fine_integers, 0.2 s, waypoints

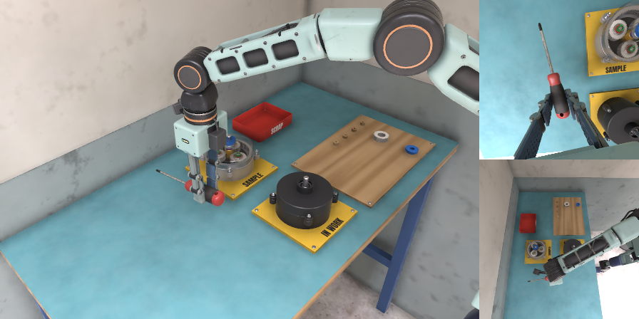R 625 277 980, 0 1 -100, 14 -99 0, 32. Base. Camera 83 720 1583, 56 -57 -60, -72 -70 -1
62541,27689,97957,-31288,-2227,-28,3198,0,0,0

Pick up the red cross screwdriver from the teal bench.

62124,28728,94419,-31381,-448,-43,0,1,4,0
